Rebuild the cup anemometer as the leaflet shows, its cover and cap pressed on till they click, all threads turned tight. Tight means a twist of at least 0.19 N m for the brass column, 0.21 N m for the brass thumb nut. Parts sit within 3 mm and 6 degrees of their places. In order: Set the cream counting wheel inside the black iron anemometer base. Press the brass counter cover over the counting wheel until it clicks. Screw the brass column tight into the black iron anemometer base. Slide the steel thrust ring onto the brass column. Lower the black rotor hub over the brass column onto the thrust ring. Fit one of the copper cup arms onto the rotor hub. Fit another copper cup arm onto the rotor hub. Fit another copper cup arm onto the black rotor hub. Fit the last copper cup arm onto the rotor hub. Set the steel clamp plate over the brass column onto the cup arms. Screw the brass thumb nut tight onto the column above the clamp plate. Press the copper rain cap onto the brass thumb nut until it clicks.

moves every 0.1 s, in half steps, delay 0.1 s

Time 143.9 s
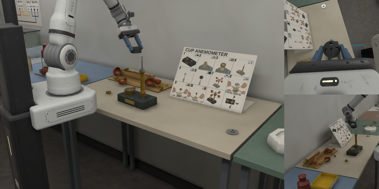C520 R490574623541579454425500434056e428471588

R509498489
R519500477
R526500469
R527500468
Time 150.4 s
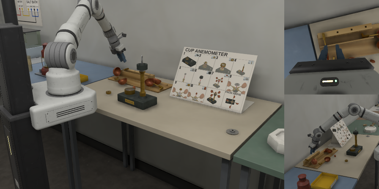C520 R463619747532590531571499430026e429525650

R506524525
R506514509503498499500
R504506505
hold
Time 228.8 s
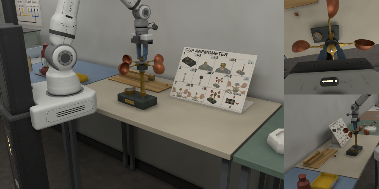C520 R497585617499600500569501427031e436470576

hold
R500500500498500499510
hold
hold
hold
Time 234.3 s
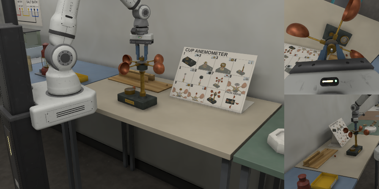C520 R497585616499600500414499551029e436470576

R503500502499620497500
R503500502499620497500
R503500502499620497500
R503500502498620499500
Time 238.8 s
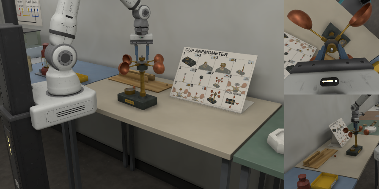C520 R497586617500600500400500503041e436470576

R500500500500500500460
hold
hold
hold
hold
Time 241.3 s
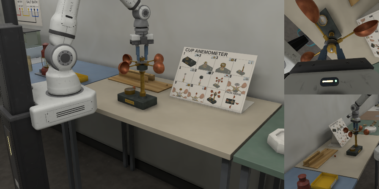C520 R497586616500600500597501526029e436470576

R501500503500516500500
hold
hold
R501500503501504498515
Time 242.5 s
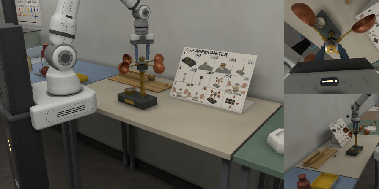C520 R497584617500600500599500516044e435470576

R494460510495480497500
R489476521489458495496
R486494536484434492500
R484506544480416490500
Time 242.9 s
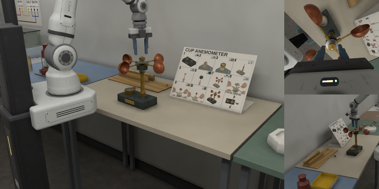C520 R495578620503600495593499537044e432469575

R484514544476408490500
R488520545473406490500
R492524542471406494500
R496526540470408495500
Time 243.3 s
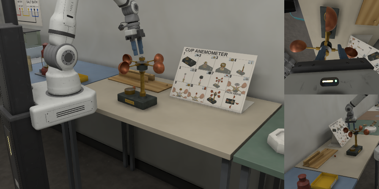C520 R492582629519597484548505587040e432470582

R497526538468408494500
R497528538467408493500
R496528540465410495500
R496528540464410496500
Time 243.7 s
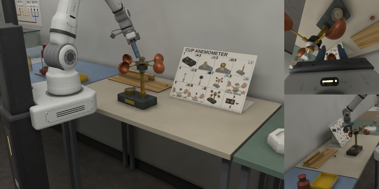C520 R492588639538590479476531592040e433474593

R496530540462410497500
R494530539460412496500
R494530539458414495500
R493528541455414496500
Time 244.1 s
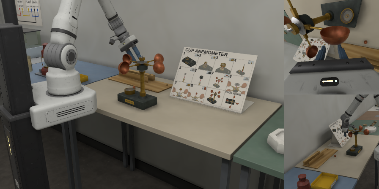C520 R491594646552584483433552554040e432476599

R493528541455414496500
R492530542454414494500
R492534542452414493500
R491534544452416493500
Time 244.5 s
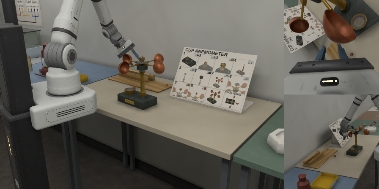C520 R489600655563577492423562485040e432480608

R491536544452416493500
R488540545452416493500
R487548546452416493500
R485554550454414494500
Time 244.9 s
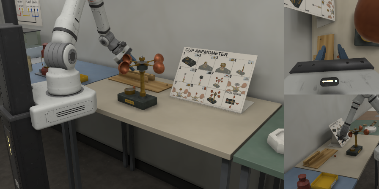C520 R487610666568573509462544419040e432487618

R487560551455414496500
R486562548457414494500
R486564548458416492500
R487564544462424493500
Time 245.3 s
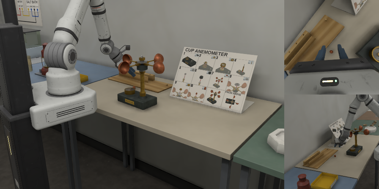C520 R484622676562575523515517403040e435493624

R491554530474446496500
R497540517488470497500
R500524507496488500500
R500510504500496500500
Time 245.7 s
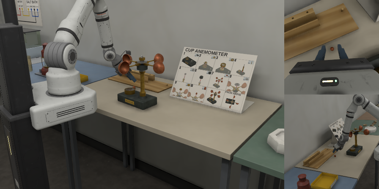C520 R483633682555578530548500413040e439501632

R499504502500498500500
hold
hold
hold
hold
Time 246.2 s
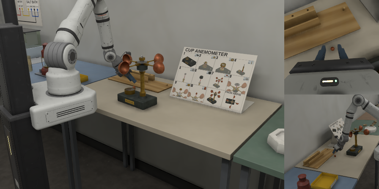C520 R483633682555578531549500413040e439502632

R506514502
R510532504
R511540505
R508538503
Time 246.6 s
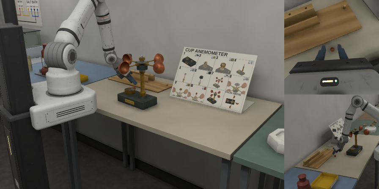C520 R484638683555578531549500413040e441504634

R504532500
R503526499
R500516500
hold
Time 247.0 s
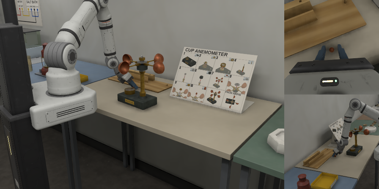C520 R485644683555578531549500413040e443511638

hold
R500498500500500500460
hold
hold
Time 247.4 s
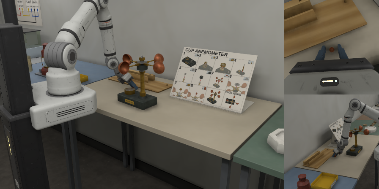C520 R485644683555578531549500413037e443511638

hold
hold
hold
hold
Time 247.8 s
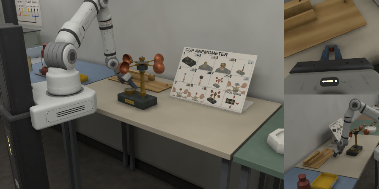C520 R485644683555578531549500413017e443511638

hold
R501476498
R504448498498498496500
R511414493492494486500
R520390487488490478500
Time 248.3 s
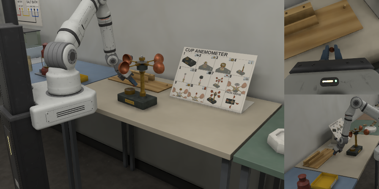C520 R486634682558576530551496414017e441504633

R527374484484488473500
R531370477479490473500
R530374467479494477500
R526380451481498481500
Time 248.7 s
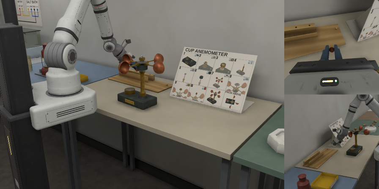C520 R492611678568569526554477419017e436491622

R521392426489510491500
R515410405497522501500
R508428389507534507500
R503442379514542511500
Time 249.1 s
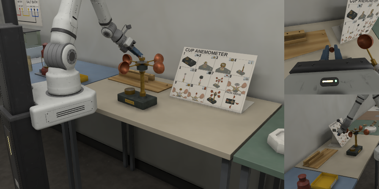C520 R495589661572567515545471416017e431478603

R498450371519548514500
R495456369522552514500
R494462375523554512500
R493468387523550512500
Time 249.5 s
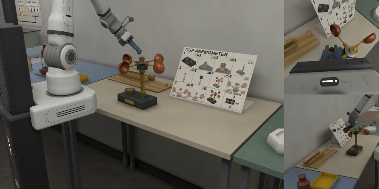C520 R495578631567574500511490401017e422468577

R497478415518538509500
R499488445511526505500
R500496474505516503500
R499498487502508501500
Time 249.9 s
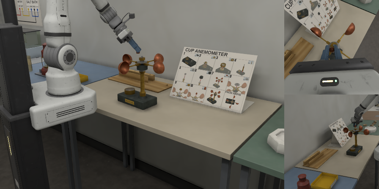C520 R494575618563577494491500400017e417466568

R500498493
R500500496500502500500
hold
hold
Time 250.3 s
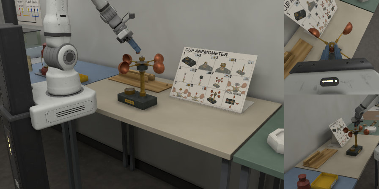C520 R494575617563578493488500401017e417466567

hold
hold
hold
R517500496
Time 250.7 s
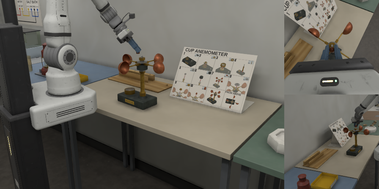C520 R494575617563578492488500401017e417466567

R529504492
R526508493
R513510499
R503510499
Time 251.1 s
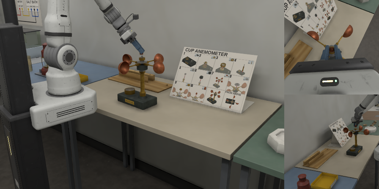C520 R499576616562578492488500401017e419466569

R500512500
hold
hold
hold
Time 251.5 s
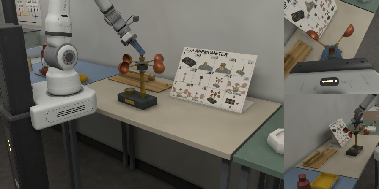C520 R499578616563578492488500401017e420467570

R500504500
R500510500
R500512500
R498512499
R498514499
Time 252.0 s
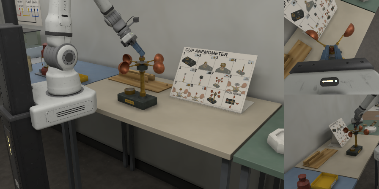C520 R499579616563577493488500401017e421467572

R498518499
hold
R498516499
hold
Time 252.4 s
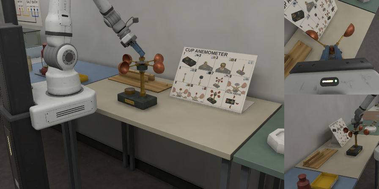C520 R499579616564577493488500401017e421467572

hold
R498510499
R498502499
R498498499
R498496499
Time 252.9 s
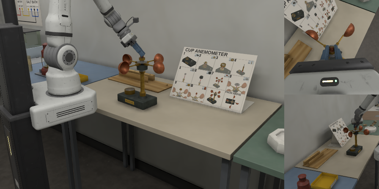C520 R499579616563577493488500401017e421467571

hold
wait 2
R498494499500500500515
hold
hold
